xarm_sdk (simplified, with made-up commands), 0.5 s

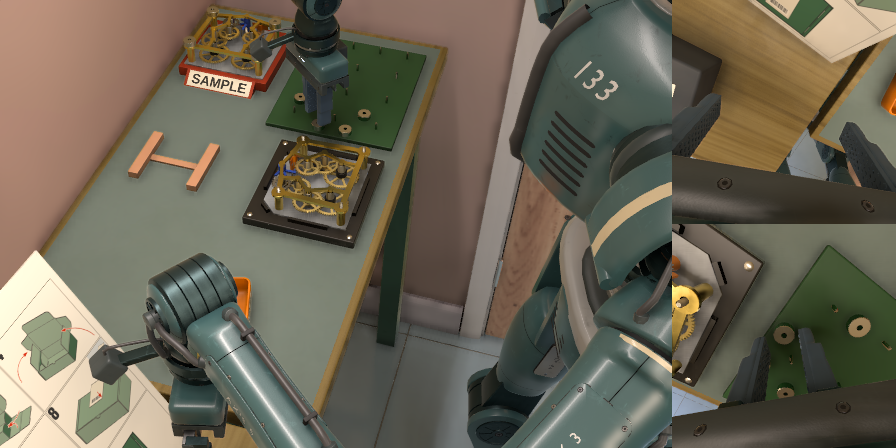R 375 -406 42, -2 2 -100, 53 -85 -3, 28. L 456 204 137, 0 0 -100, 0 -100 0, 110. Base. Camera 331 665 940, 1 -68 -73, -100 -3 1
right.set_servo_cartesian([375.4, -405.7, 42.0, -178.5, 0.4, 32.1])
right.set_gripper_position(217)
left.set_servo_cartesian([456.1, 204.5, 137.2, 180.0, 0.0, 0.0])
left.set_gripper_position(850)
base.move(0.0, 0.0, 0.0)

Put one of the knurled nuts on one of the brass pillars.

right.set_servo_cartesian([375.5, -406.0, 25.7, -178.5, 0.5, 31.9])
left.set_servo_cartesian([456.2, 204.5, 137.0, 180.0, 0.0, 0.0])
base.move(-0.2, 0.0, 0.0)
